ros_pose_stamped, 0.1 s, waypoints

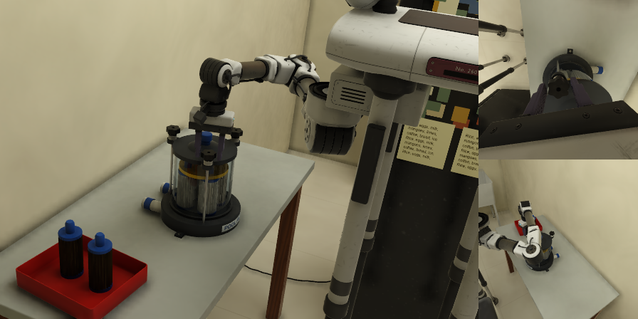R 541 33 258, 1 0 -100, 96 29 1, 47. Base. Camera -6 1224 880, 32 -84 -43, -91 -40 9
pose: {position: {x: 0.5409, y: 0.0328, z: 0.2577}, orientation: {x: 0.594, y: 0.804, z: 0.003, w: 0.005}}
gripper: {position: 0.0468}
base: {forward: 0.0000, left: 0.0000, turn_left: 0.000}

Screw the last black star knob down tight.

pose: {position: {x: 0.5412, y: 0.0326, z: 0.2576}, orientation: {x: 0.392, y: 0.920, z: -0.001, w: 0.007}}
gripper: {position: 0.0068}
base: {forward: -0.0001, left: 0.0000, turn_left: 0.000}
